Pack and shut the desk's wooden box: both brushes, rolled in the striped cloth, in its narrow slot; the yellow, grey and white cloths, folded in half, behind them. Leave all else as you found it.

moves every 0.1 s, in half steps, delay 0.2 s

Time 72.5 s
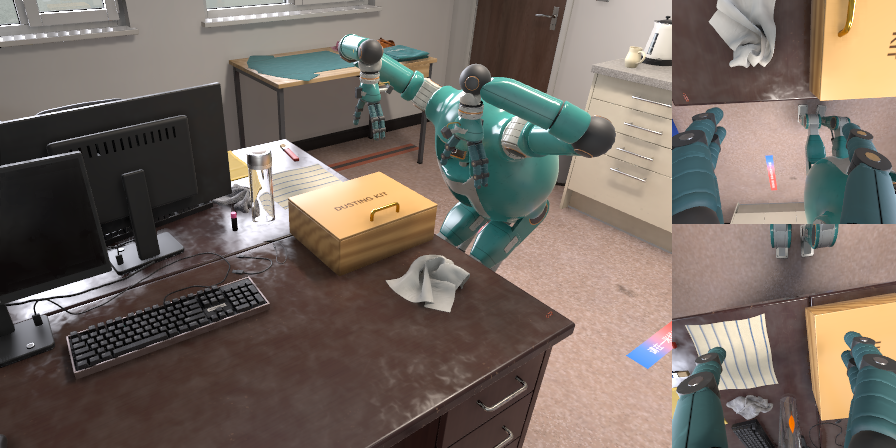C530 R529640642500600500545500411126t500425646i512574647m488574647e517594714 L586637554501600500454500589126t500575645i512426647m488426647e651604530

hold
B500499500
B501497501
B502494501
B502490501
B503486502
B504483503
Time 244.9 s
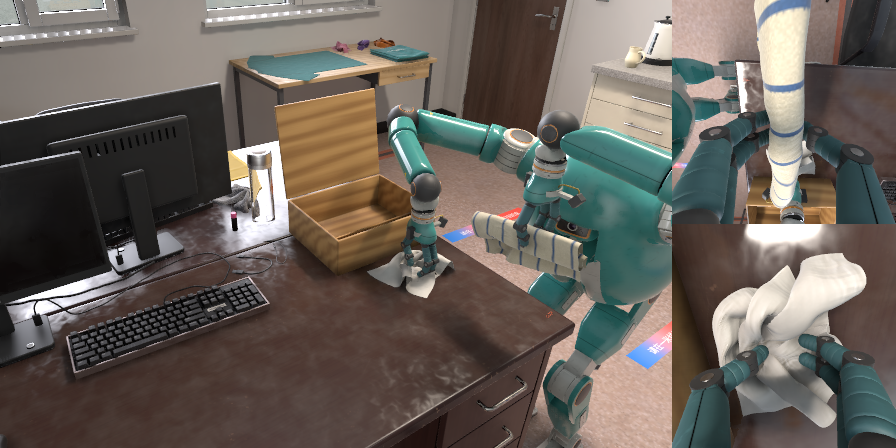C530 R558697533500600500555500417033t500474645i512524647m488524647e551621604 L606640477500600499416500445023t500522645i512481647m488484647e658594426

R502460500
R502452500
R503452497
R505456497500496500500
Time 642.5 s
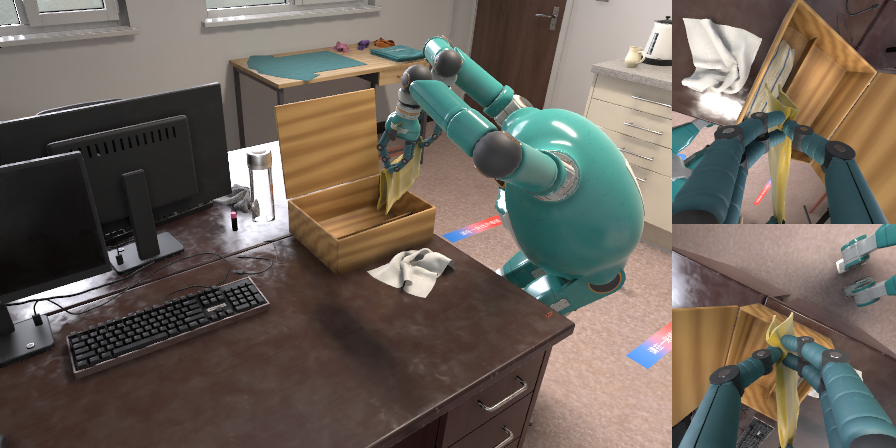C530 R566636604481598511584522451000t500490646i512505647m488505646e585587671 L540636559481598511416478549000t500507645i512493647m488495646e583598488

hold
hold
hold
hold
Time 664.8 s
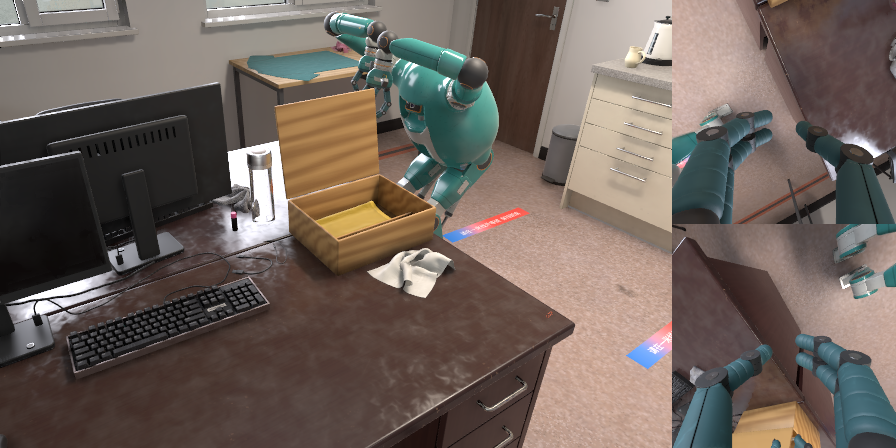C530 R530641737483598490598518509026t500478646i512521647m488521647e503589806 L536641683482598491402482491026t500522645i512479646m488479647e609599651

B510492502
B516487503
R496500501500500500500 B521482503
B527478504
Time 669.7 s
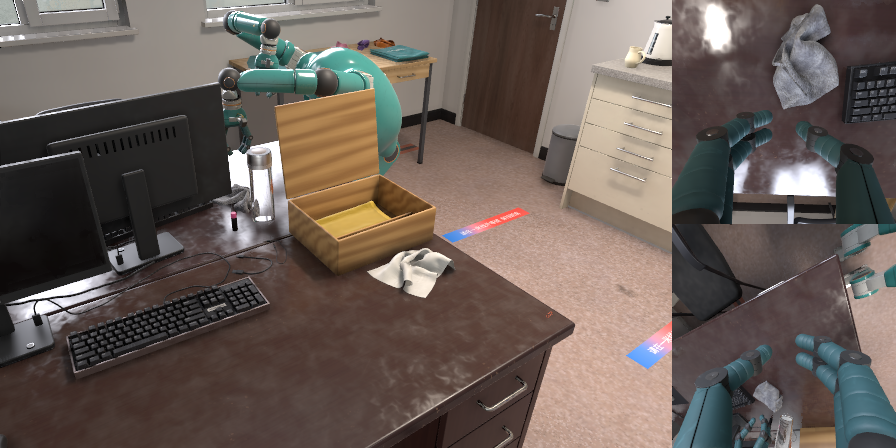C530 R433641743484598489597518518026t500478646i512521647m488521647e399588809 L420666651500600500417500445026t500522645i512479646m488479647e492612668

L493528485
L496514493
hold
hold
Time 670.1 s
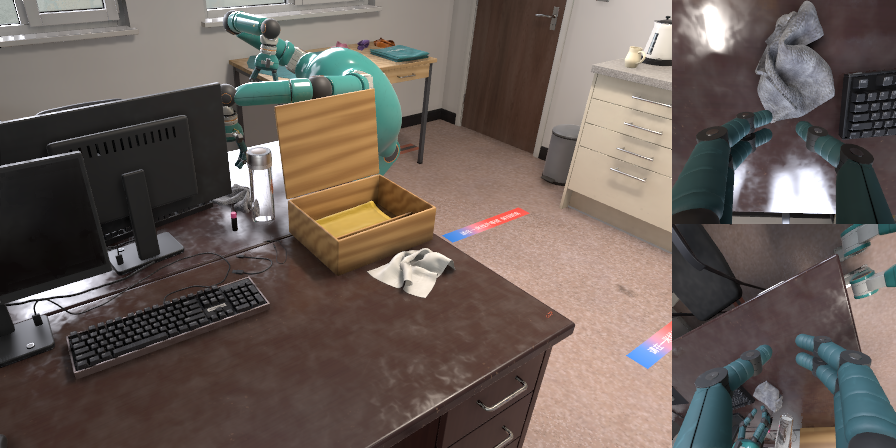C530 R433641743484598489597518518026t500478646i512521647m488521647e399588809 L417676646500600500417500445026t500522645i512479646m488479647e488618668

L500506502
L501514504t500499500m500501500
L501526504
L501532504
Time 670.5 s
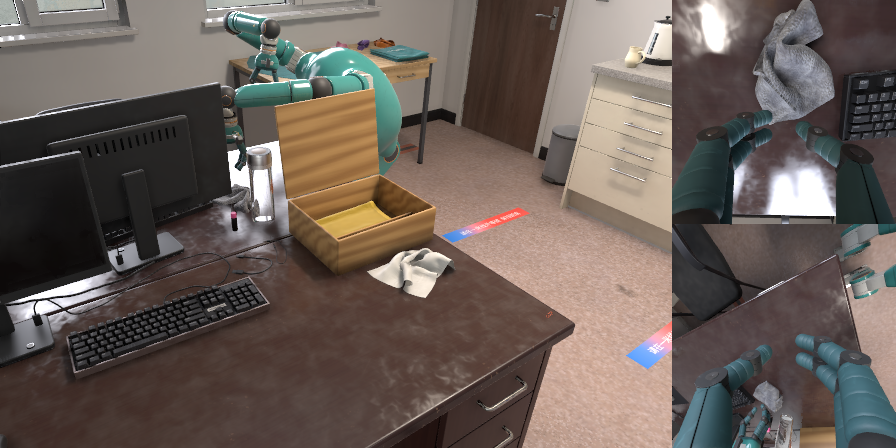C530 R433641743484598489597518518026t500478646i512521647m488521647e399588809 L417677646500600500417500445026t500522645i512479646m488479647e488618668

L501536506t500496499i500503499m500503499
L501536506t500501500i500500501m500501500
L501536506t500497499i500503499m500503499
L501534506t500501500i500499500m500499500
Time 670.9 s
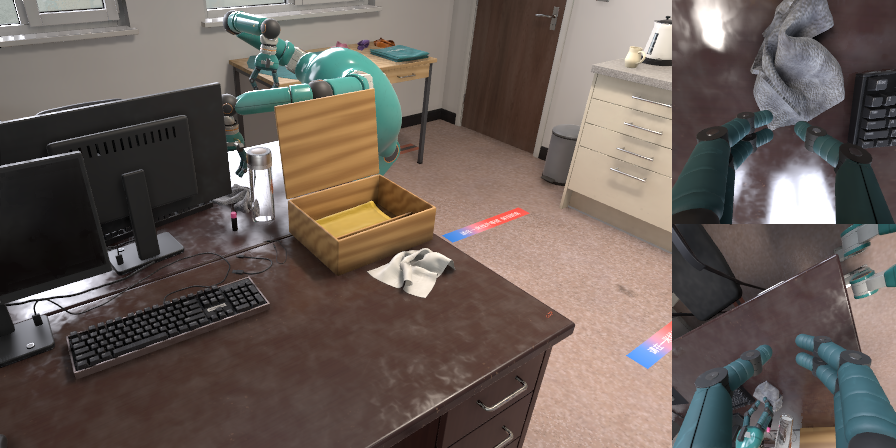C530 R433641743484598489597518518026t500478646i512521647m488521647e399588809 L417684647500600500417500445022t500520645i512480646m488481646e489621667

L503526503i500501500m500499500
L501516504t500501501
L500508502
hold
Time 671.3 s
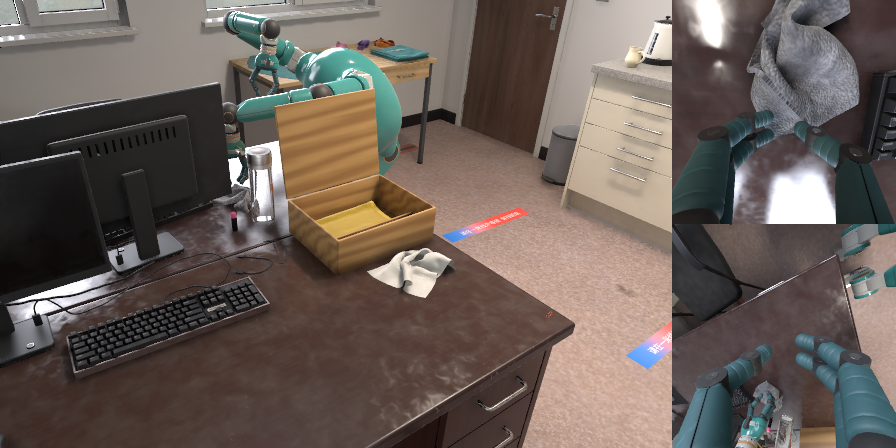C530 R433641743484598489597518518026t500478646i512521647m488521647e399588809 L418691648500600500417500445022t500520645i512481646m488481646e490624666

hold
L500500500
hold
L500502500
L500504500
L500506500
L500506500
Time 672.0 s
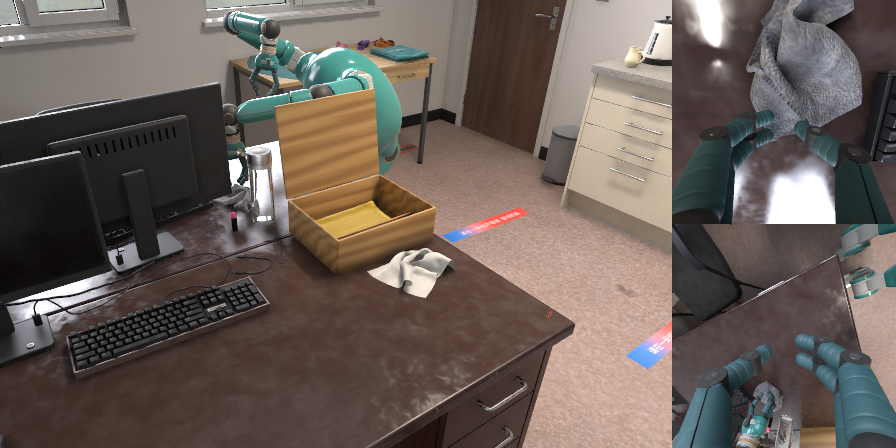C530 R433641743484598489597518518026t500478646i512521647m488521647e399588809 L418691648500600500417500445022t500520646i512481647m488481646e490624666

L500506500
L500504500
L500504500
L500504500
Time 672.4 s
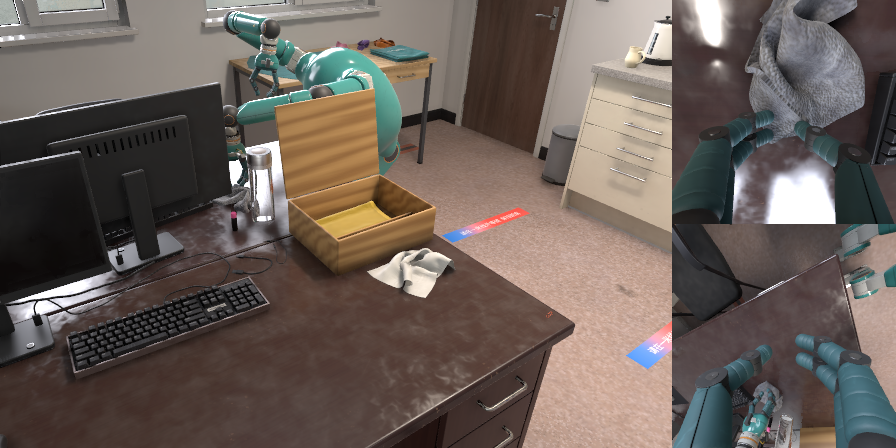C530 R433641743484598489597518518026t500478646i512521647m488521647e399588809 L418693648500600500417500445022t500520646i512481647m488481646e490625666

L500506500
L500506500
L500504500
L500504500
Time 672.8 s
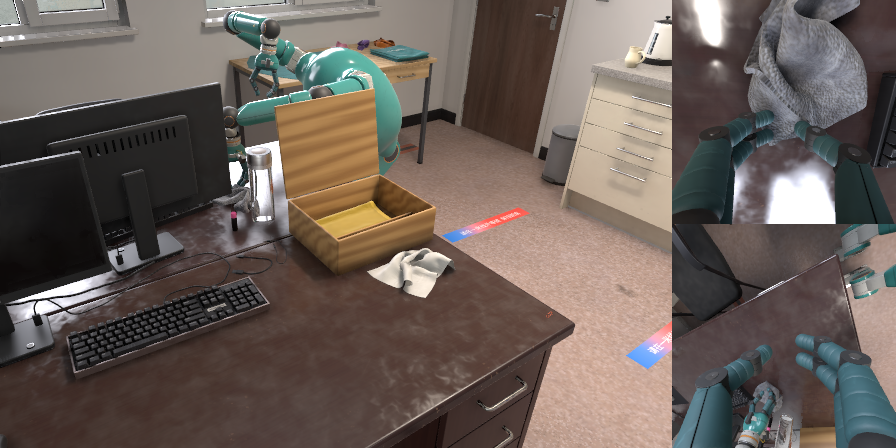C530 R433641743484598489597518518026t500478646i512521647m488521647e399588809 L418694648500600500417500445022t500520646i512481647m488481646e490625666

L498506500
L498506500
hold
hold
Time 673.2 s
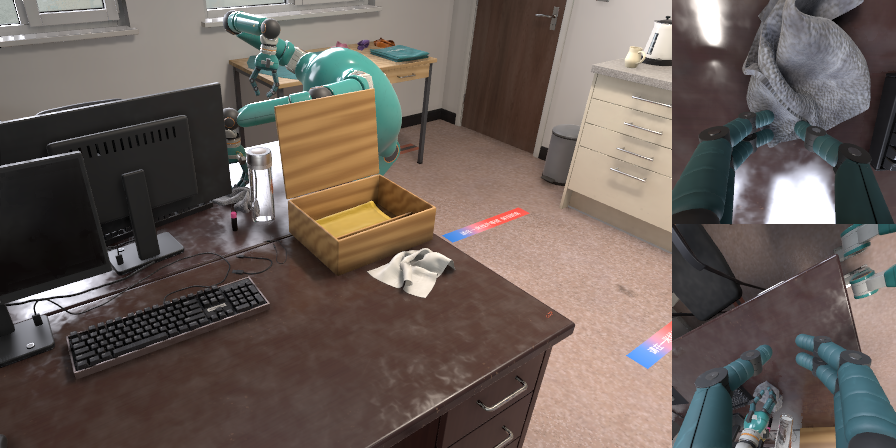C530 R433641743484598489597518518026t500478646i512521647m488521647e399588809 L418695648500600500417500445022t500520646i512481647m488481646e490626666

hold
Lt500495500i500505500m500504500
L500502500
L500504500t500495500i500505500m500504500
L500506500t500495500i500505500m500504500
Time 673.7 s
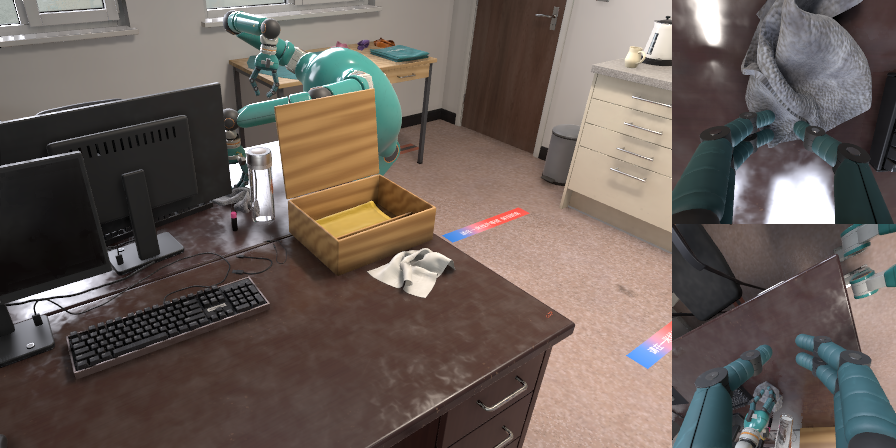C530 R433641743484598489597518518026t500478646i512521647m488521647e399588809 L418695648500600500417500445018t500518646i512483647m488482646e489626666

L500506500t500495500i500505500m500504500
L502506500t500495500i500505500m500504500
L502506500t500495500i500505500m500504500
L500506500t500495500i500505500m500504500
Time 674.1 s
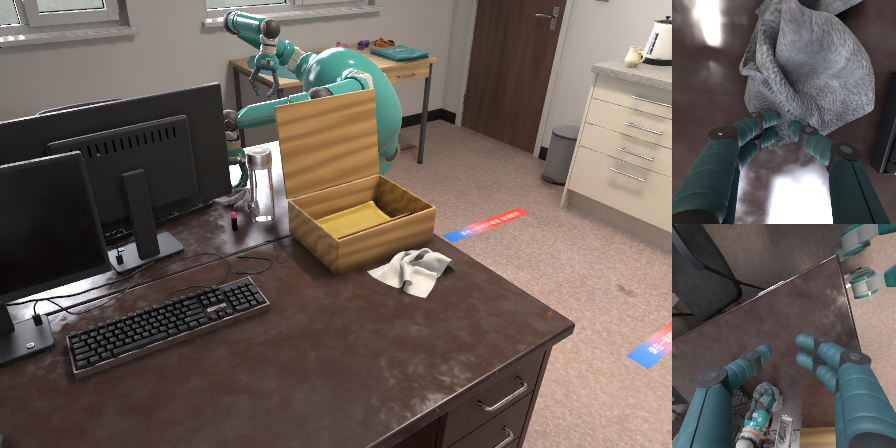C530 R433641743484598489597518518026t500478646i512521647m488521647e399588809 L418697648500600500417500445007t500512646i512489647m488487646e489627666

Lt500495500i500505500m500504500
L500504500t500495500i500505500m500504500
L500506500t500495500i500506500m500505500
Lt500496500m500505500
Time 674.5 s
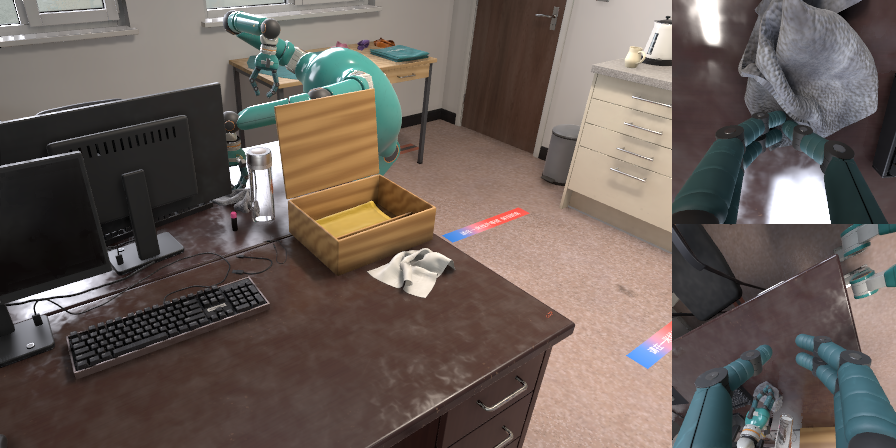C530 R433641743484598489597518518026t500478646i512521647m488521647e399588809 L418697648500600500417500445000t500506646i512494647m488491646e489627666

Lm500505500
Lm500506500
Lt500494498i500505498m500503499
Lt500488494i500510495m500507496
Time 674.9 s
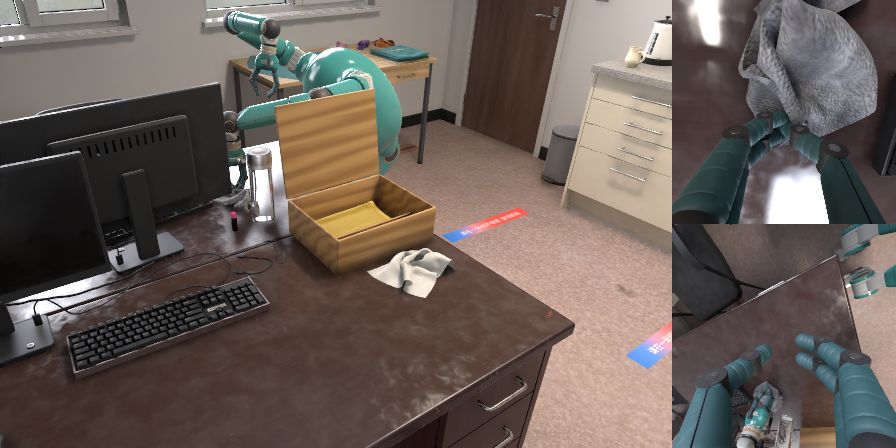C530 R433641743484598489597518518026t500478646i512521647m488521647e399588809 L418697648500600500417499445000t500504646i512497648m488495647e489627666

Lt500483491i500514493m500511494
Lt500483490i500515493m500512494
L502504500
hold
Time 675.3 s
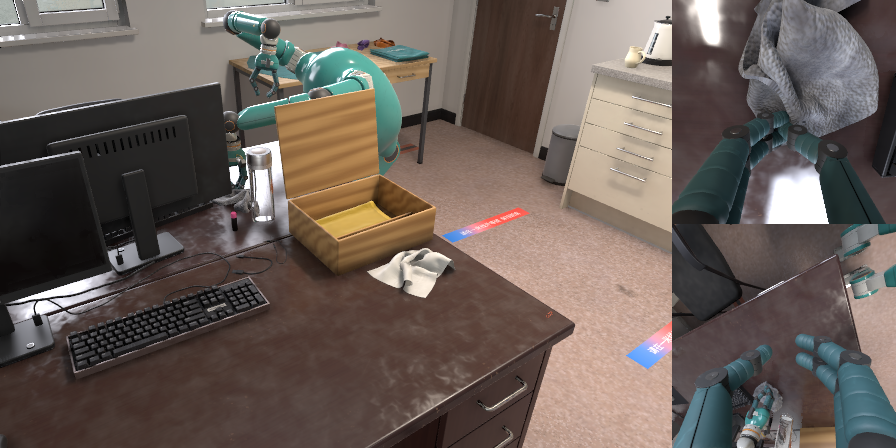C530 R433641743484598489597518518026t500478646i512521647m488521647e399588809 L418697648500600500417500445000t500501645i512498647m488498646e489627666

L500504500
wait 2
L500500500
L500496502
L501486504
L501478504
L501476504
L501476504
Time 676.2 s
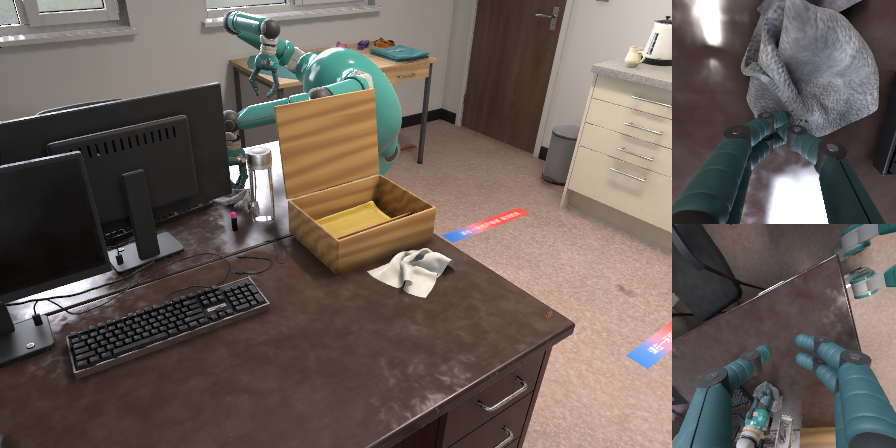C530 R433641743484598489597518518026t500478646i512521647m488521647e399588809 L418696649500600500417500445000t500500645i512499647m488499646e490626666

L501476504
L501476504t500503501i500499499m500497501
L501482504t500505501i500497499
L500488502
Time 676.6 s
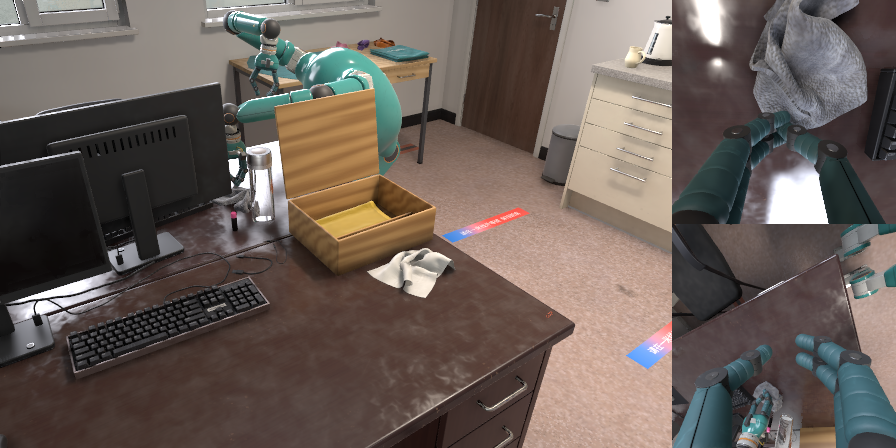C530 R433641743484598489597518518026t500478646i512521647m488521647e399588809 L418691650500600500417500445000t500500645i512499647m488499646e491624666

hold
L500498500t500502500i500501500
Li500501500
hold
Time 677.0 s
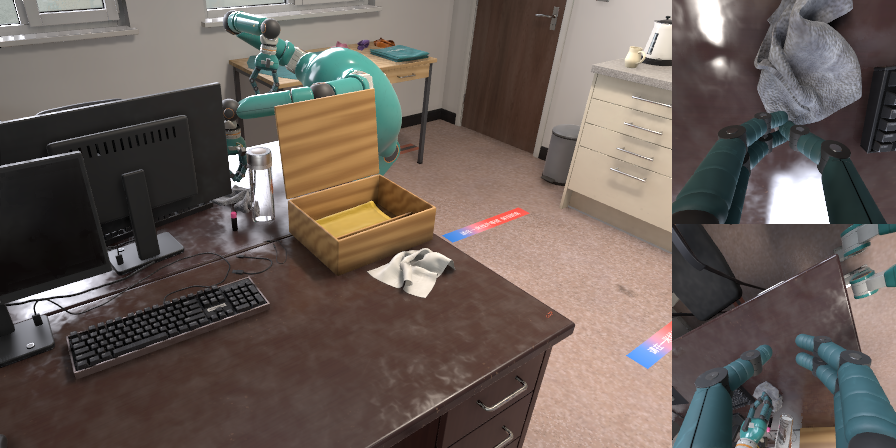C530 R433641743484598489597518518026t500478646i512521647m488521647e399588809 L418688650500600500417500445000t500503645i512496646m488498646e491623666

hold
Lt500501500
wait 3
Lm500497501
Lt500502500
Li500499500
hold
Lt500501500i500500499m500497501
hold
Lt500501500
L500500498
L499502496t500503500i500498501m500495501
Lt500505500i500496501m500493501
L499504496t500514501i500488501m500484502
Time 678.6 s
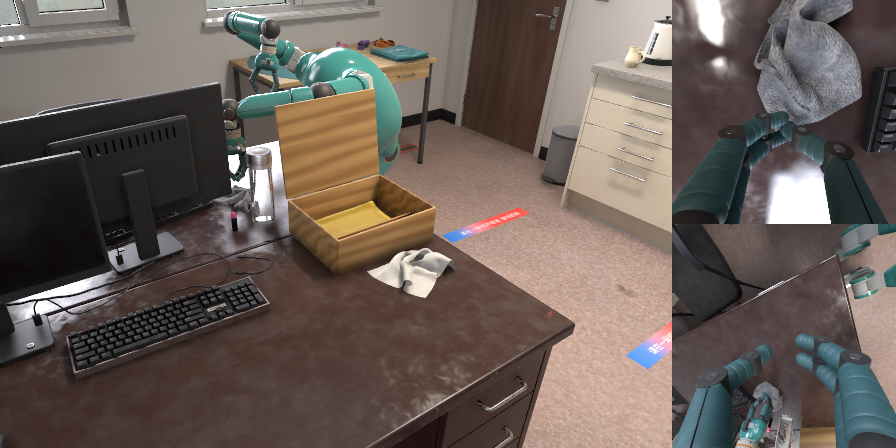C530 R433641743484598489597518518026t500478646i512521647m488521647e399588809 L418688650500600500417500445000t500504644i512497645m488498645e491623666

L501506494t500509501i500493501m500492501
L501508494t500512501i500488501m500488501
L499510494t500505500i500494500m500495500
L499512496t500507501i500491500m500492500
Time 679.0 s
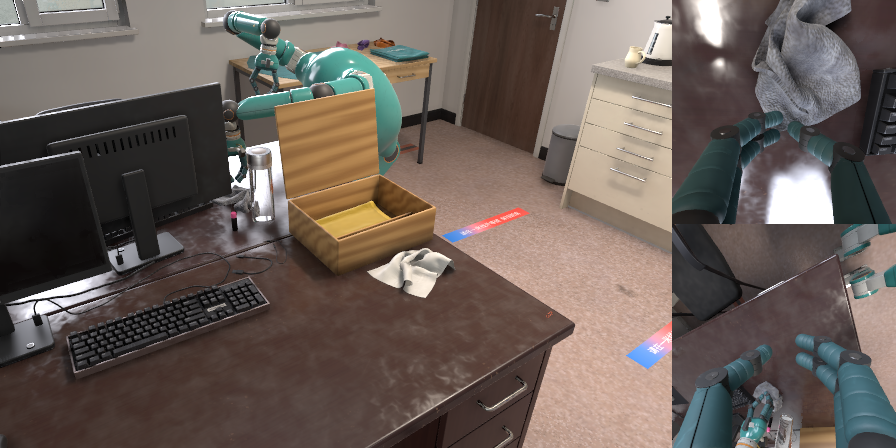C530 R433641743484598489597518518026t500478646i512521647m488521647e399588809 L418689649500600500417500445009t500514644i512489646m488487647e491623666

L499514496t500503501i500496500m500496500
L499518496t500503501i500495500m500496500
L500524498i500498500
L500524498m500499500
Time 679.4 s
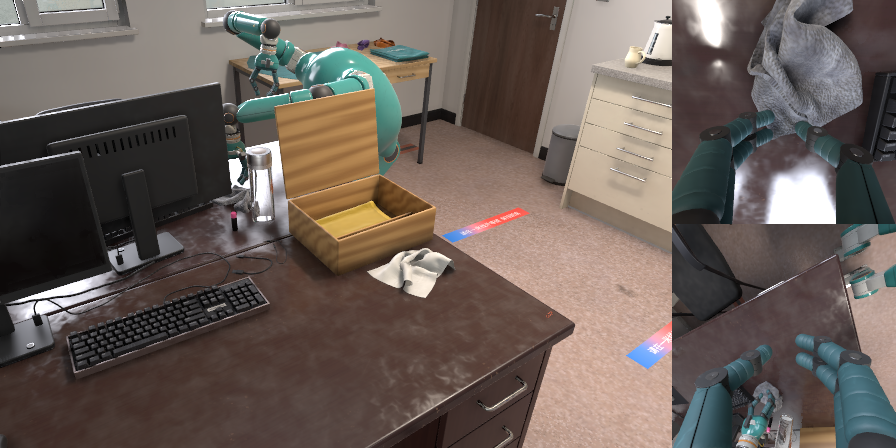C530 R433641743484598489597518518026t500478646i512521647m488521647e399588809 L418691648500600500417500445025t500522645i512481647m488479647e490625666

L500518500
L500510500m500501500
Lt500499500
hold
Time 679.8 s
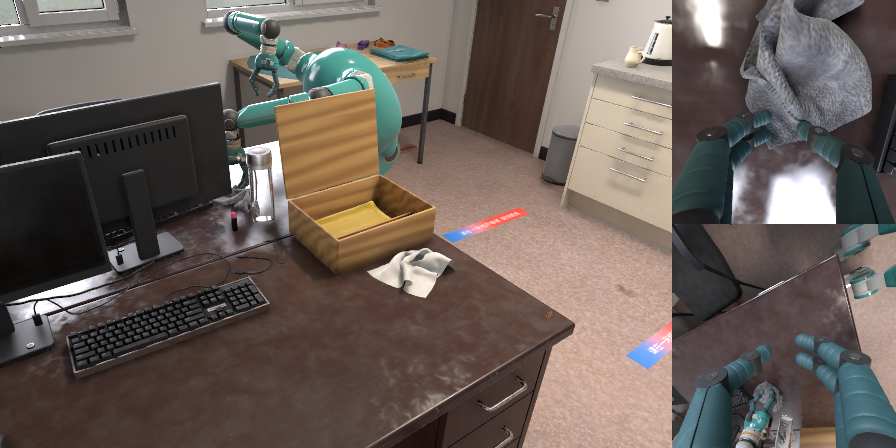C530 R433641743484598489597518518026t500478646i512521647m488521647e399588809 L418696648500600500417500445028t500523646i512479647m488478647e490627666

L500500500
hold
L500502500
L500504500
L500506500
L500508500
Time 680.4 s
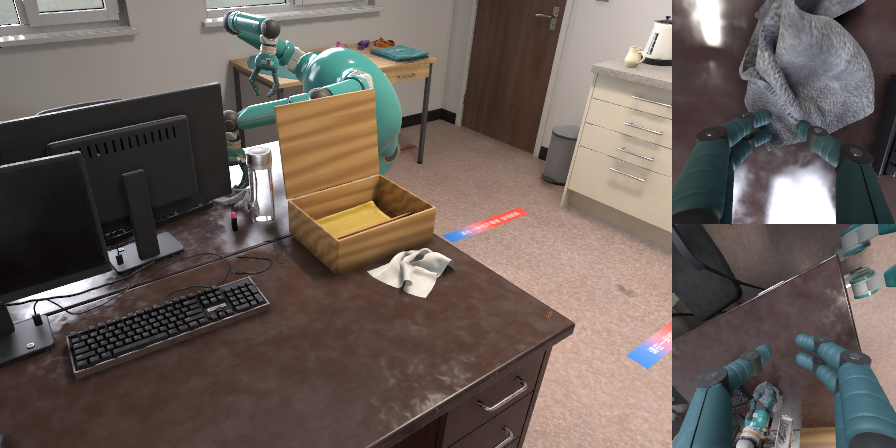C530 R433641743484598489597518518026t500478646i512521647m488521647e399588809 L418697648500600500417500445026t500522646i512479647m488479647e490627666

L500508500
L500508500
hold
hold
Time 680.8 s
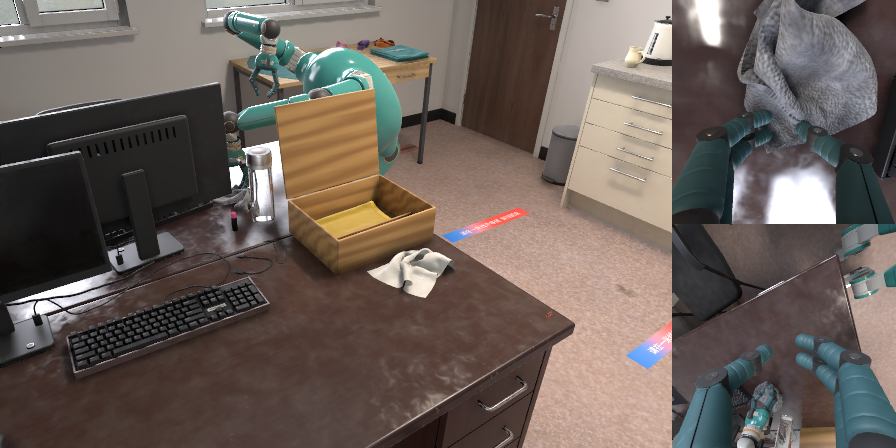C530 R433641743484598489597518518026t500478646i512521647m488521647e399588809 L418698648500600500417500445026t500522646i512479646m488479647e489628666

hold
hold
Lt500501500
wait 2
Lm500499500
Lt500495500i500504500m500505500
hold
Lt500495500i500504500
Lt500495500i500504500m500504500
Lt500495500i500504500m500504500
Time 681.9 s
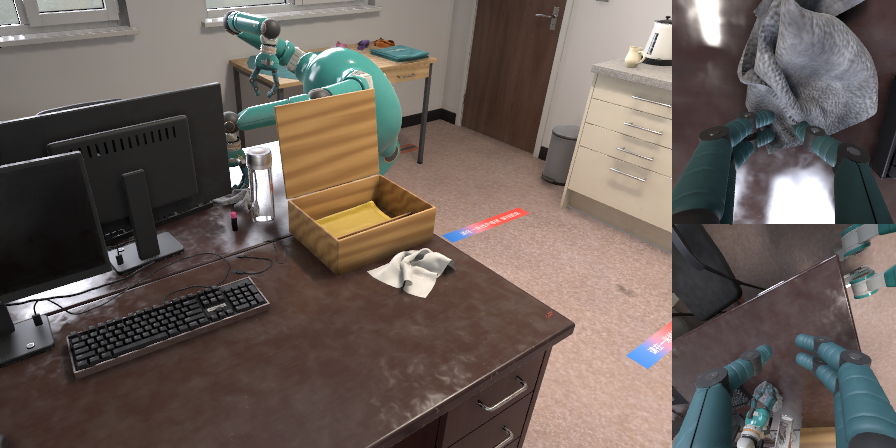C530 R433641743484598489597518518026t500478646i512521647m488521647e399588809 L418698648500600500417500445019t500519645i512482646m488483646e489628666

Lt500495500i500504500m500504500
Lt500495500i500504500m500504500
Lt500495500i500504500m500504500
L502508500t500495500i500504500m500504500
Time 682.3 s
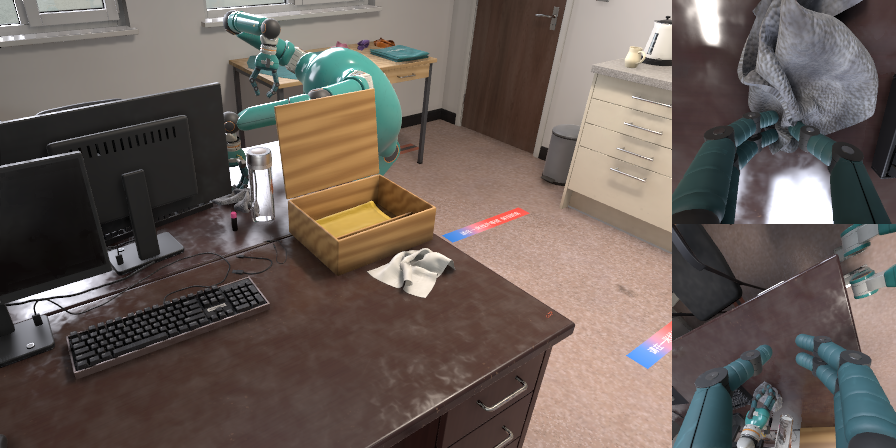C530 R433641743484598489597518518026t500478646i512521647m488521647e399588809 L418698648500600500417500445010t500513645i512486646m488487646e489628666

Lt500495500i500504500m500504500
Lt500495500i500504500m500504500
Lt500495500i500504500m500504500
L502508500502500498500t500500499i500504500m500504500
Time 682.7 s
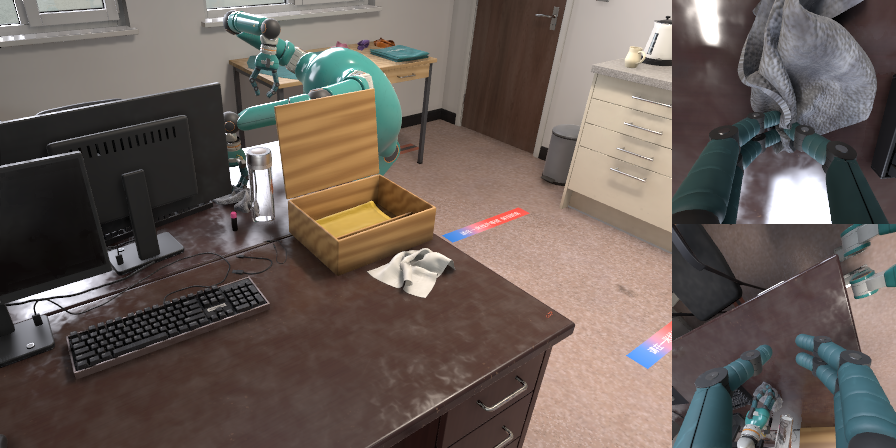C530 R433641743484598489597518518026t500478646i512521647m488521647e399588809 L418698648499600500417499445000t500508646i512490646m488491646e489628666

Lt500501499i500505500m500505500
Li500505500m500505500
Li500505500m500505500
Li500506500m500505500
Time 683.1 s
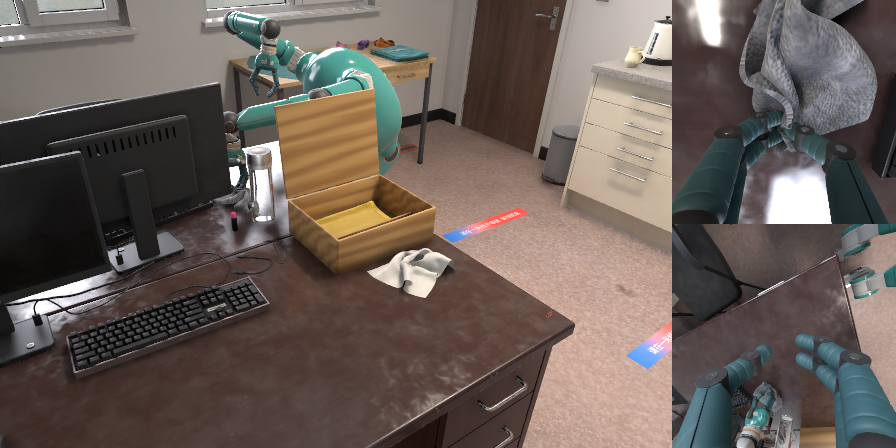C530 R433641743484598489597518518026t500478646i512521647m488521647e399588809 L418697648500600500417500445000t500509645i512494647m488495647e489628666

L500508498t500496498i500503498m500503498
Lt500489495i500508496m500508496
L502506498t500483492i500511494m500512494
L502506498t500483492i500512494m500513494
hold
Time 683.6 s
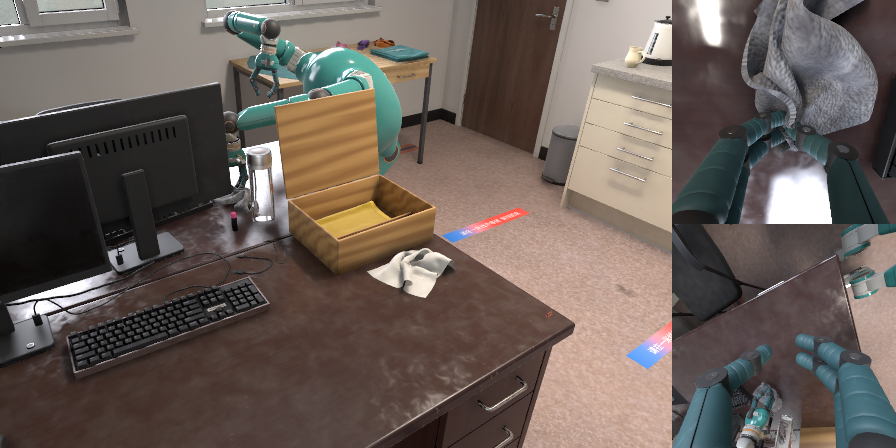C530 R433641743484598489597518518026t500478646i512521647m488521647e399588809 L418698648500600500417500445000t500509645i512496646m488496647e489628666

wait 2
L502500502
L502490502
L501478504
L500464508
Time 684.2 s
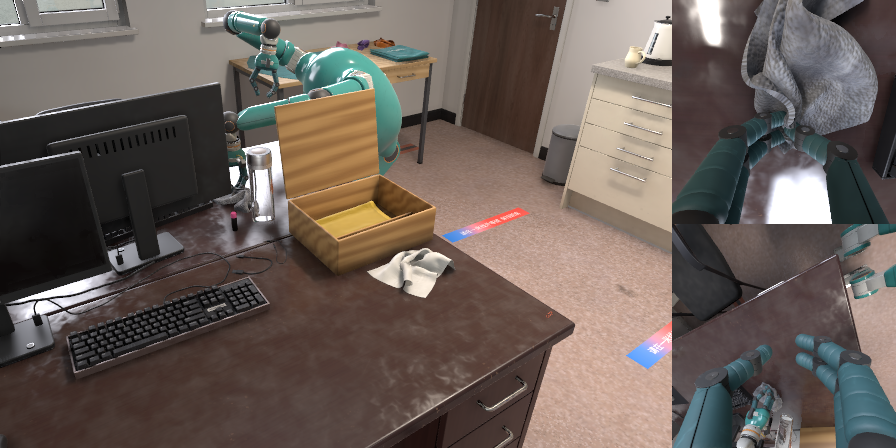C530 R433641743484598489597518518026t500478646i512521647m488521647e399588809 L418697648500600500417500445000t500508645i512497646m488497647e489628666

L501456512
L501454514
L502452518
L501454520
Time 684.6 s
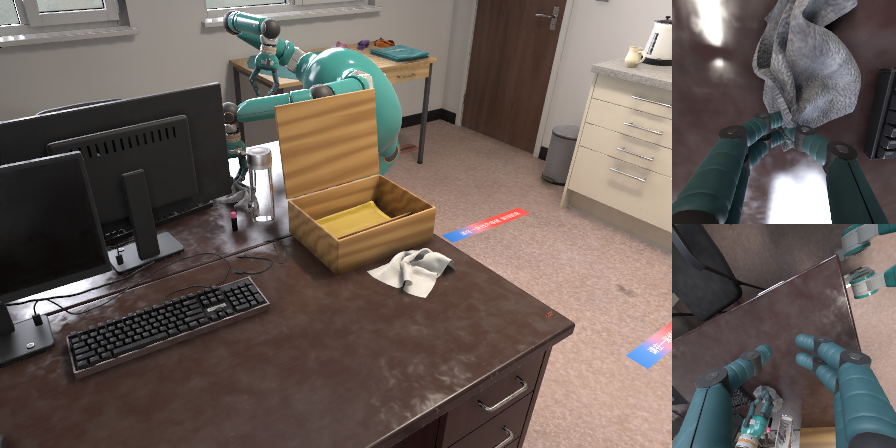C530 R433641743484598489597518518026t500478646i512521647m488521647e399588809 L418689650500600500417500445000t500508645i512497646m488497647e490624666

L501454522
L499456525
L500458527
L500458529
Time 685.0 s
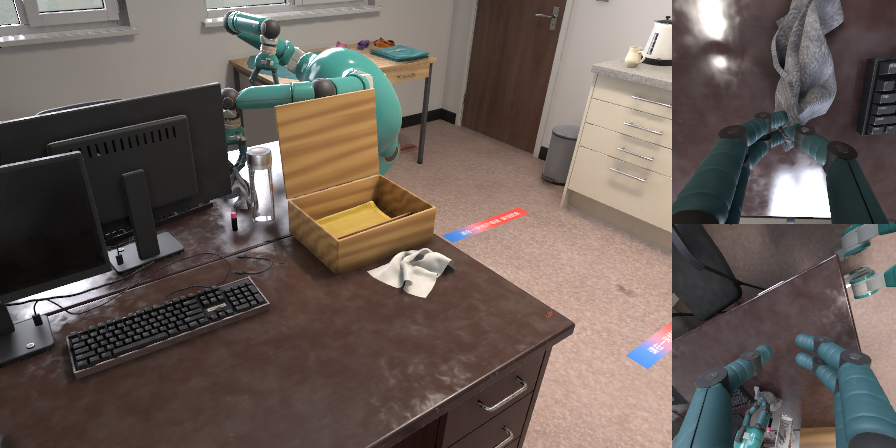C530 R433641743484598489597518518026t500478646i512521647m488521647e399588809 L418679654500600500417500445000t500508645i512497646m488497647e492619666

L501458531
L502458534
L502460536
L500462537
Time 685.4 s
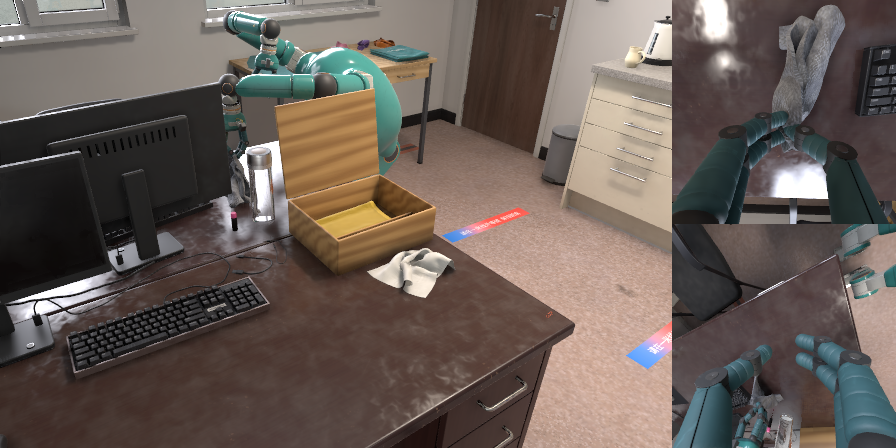C530 R433641743484598489597518518026t500478646i512521647m488521647e399588809 L418670661500600500417500445000t500508645i512497646m488497647e492615667

L500468535
L499472531
L499482525
L500488516
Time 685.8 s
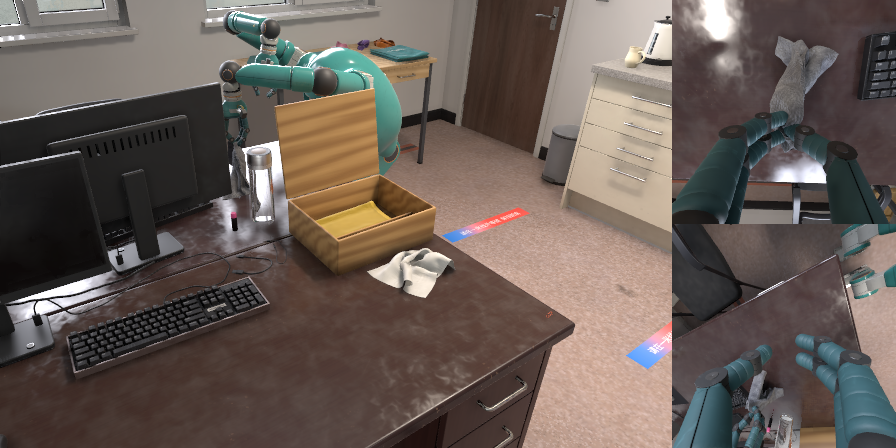C530 R433641743484598489597518518026t500478646i512521647m488521647e399588809 L419662669500600500417500445000t500508645i512497646m488497647e493611668

L500494508
hold
L500500500
hold
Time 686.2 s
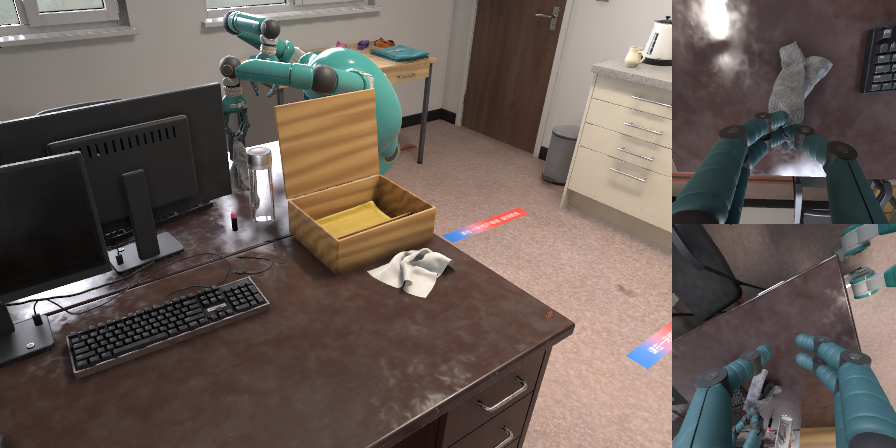C530 R433641743484598489597518518026t500478646i512521647m488521647e399588809 L418659672500600500417500445000t500508645i512497646m488497647e492609669

hold
hold
hold
hold
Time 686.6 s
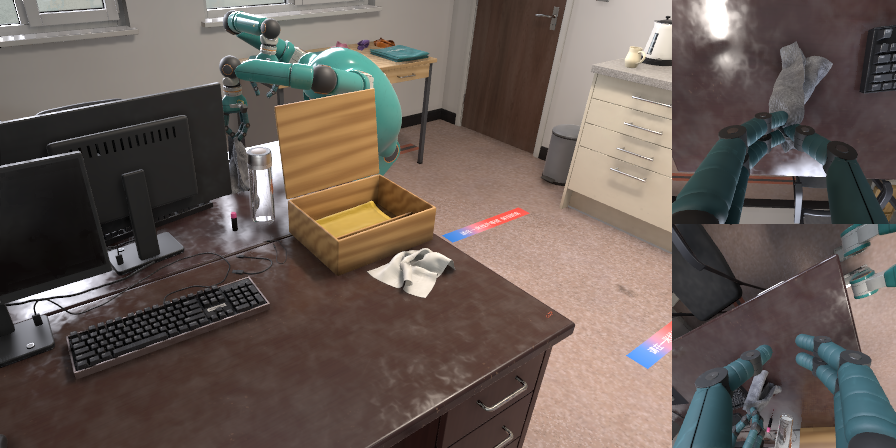C530 R433641743484598489597518518026t500478646i512521647m488521647e399588809 L418659672500600500417500445000t500508645i512497646m488497647e492609669

hold
hold
hold
hold
